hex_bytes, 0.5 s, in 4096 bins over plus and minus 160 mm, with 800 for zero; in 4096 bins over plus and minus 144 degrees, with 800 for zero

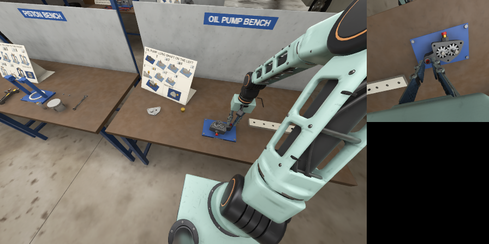R 285 581 411, 0 100 0, -98 0 22, 22. Base. Camera 671, 0 82 58, 100 0 0

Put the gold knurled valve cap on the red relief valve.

6D2C1C5DE80280266592C800800800
